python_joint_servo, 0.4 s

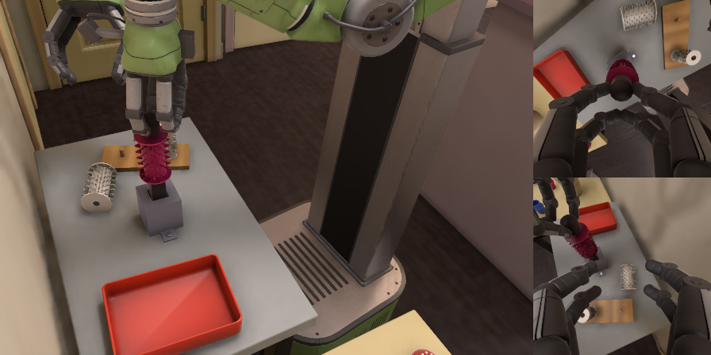R joints 3 -20 57 74 73 -110 68, 528 -70 221, 31 59 -74, 88 -47 0, 59, tips 18 -38 147, 18 37 146, -18 37 146, -18 -37 146. L joints -16 -5 54 70 106 164 172, 485 77 211, 0 0 -100, -65 -76 0, 23, tips 19 18 147, 18 -20 146, -18 -7 142, -18 5 142. Torso joints 797. Base. Camera 682 576 591, -46 -58 -67, -82 56 7
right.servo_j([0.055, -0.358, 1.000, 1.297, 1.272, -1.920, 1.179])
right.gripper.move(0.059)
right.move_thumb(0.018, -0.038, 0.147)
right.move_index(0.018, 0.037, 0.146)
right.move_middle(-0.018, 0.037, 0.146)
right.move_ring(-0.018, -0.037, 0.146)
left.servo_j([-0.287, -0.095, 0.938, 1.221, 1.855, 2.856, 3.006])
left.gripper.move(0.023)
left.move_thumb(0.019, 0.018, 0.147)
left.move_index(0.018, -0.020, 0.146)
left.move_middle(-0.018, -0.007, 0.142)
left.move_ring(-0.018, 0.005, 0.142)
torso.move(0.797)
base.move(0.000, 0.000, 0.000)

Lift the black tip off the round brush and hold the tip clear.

right.servo_j([0.054, -0.358, 1.000, 1.298, 1.272, -1.920, 1.179])
right.gripper.move(0.058)
right.move_thumb(0.018, -0.037, 0.147)
left.servo_j([-0.284, -0.153, 1.092, 1.134, 1.819, 2.883, 2.972])
left.gripper.move(0.007)
left.move_thumb(0.019, 0.003, 0.141)
left.move_index(0.017, 0.002, 0.138)
left.move_middle(-0.018, 0.000, 0.139)
left.move_ring(-0.018, -0.002, 0.139)
